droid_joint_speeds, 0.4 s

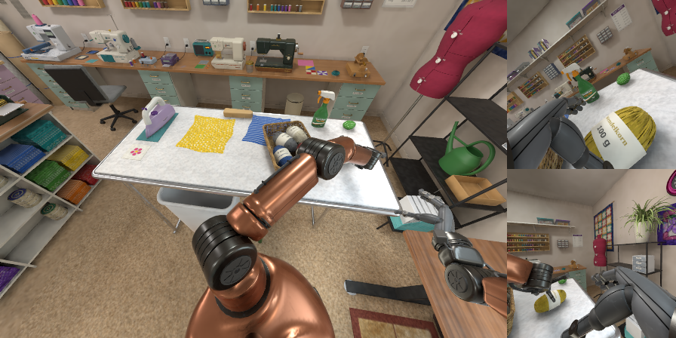R joints 0 36 -4 119 -48 -49 61, 549 -33 221, 24 84 -49, 95 -8 32, 81, tips 13 -10 103, 18 89 104, 3 90 105, -11 90 102. L joints 0 72 1 53 82 -52 -51, 744 257 91, 42 14 -90, -40 -86 -32, 81, tips 13 27 93, 18 -105 95, 3 -104 96, -11 -105 93. Torso joints 255. Camera 26 61 683, 37 50 -78, 80 -60 0

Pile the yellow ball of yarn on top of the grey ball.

[0.00, 0.00, 0.00, 0.00, 0.00, 0.00, 0.00, 0.00, 0.000, 0.000, 0.000, 0.000, 0.000, 0.000, 0.000, 0.000, 0.000, 0.000, 0.000, 0.000, 0.12, 0.36, 0.05, -0.51, 0.03, 0.16, -0.14, 0.00, 0.000, -0.023, 0.013, 0.000, 0.029, 0.017, 0.000, 0.024, 0.015, 0.000, 0.026, 0.016, 0.000]
